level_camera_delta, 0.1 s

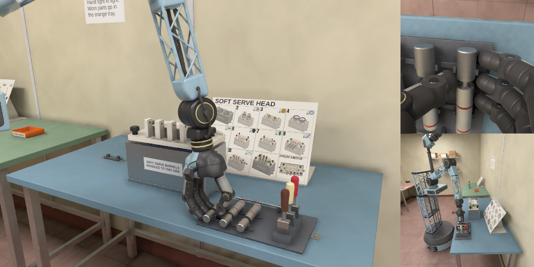R 21 452 845, 12 99 -7, -86 14 50, 22, tips 0 -24 176, 30 22 178, 0 22 178, -30 21 178. Base. Camera 486, -1 26 96, 100 3 0

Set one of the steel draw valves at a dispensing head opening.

R500500500500500500493t500502500i500495500m500495500r500495500 B500500500
